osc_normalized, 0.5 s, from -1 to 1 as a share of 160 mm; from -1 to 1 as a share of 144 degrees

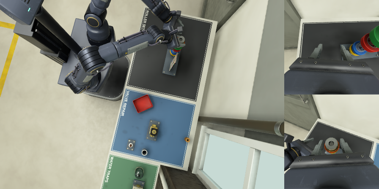R 569 149 262, 62 34 -71, 48 -88 0, 56. L 564 269 118, 70 -11 -71, -15 -99 -1, 62. Base. Camera 451 -285 1252, -2 9 -100, 97 23 0

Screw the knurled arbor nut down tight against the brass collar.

[-0.138, -0.076, 0.016, 0.004, -0.002, 0.000, -0.03, 0.002, 0.000, 0.012, -0.001, 0.004, 0.003, -0.13, 0.000, 0.000, 0.000]
